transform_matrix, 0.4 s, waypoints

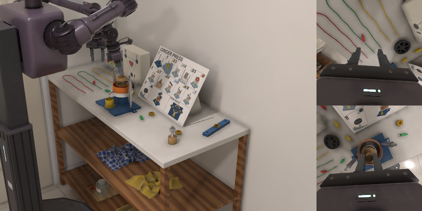R 485 -3 187, 21 -11 -97, -46 -89 0, 20. L 547 309 151, 0 0 -100, 64 -77 0, 48. Base. Camera -760 -1754 1040, 58 68 -44, 76 -65 0
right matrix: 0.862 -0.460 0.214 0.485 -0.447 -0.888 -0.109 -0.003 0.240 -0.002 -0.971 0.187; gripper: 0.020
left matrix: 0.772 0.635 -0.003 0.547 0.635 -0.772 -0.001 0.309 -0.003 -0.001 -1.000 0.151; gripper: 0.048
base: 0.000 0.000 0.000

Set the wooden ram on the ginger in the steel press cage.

right matrix: 0.858 -0.467 0.213 0.486 -0.452 -0.884 -0.118 -0.003 0.243 0.005 -0.970 0.163; gripper: 0.001
left matrix: 0.772 0.635 -0.005 0.547 0.635 -0.772 -0.003 0.309 -0.005 -0.001 -1.000 0.151
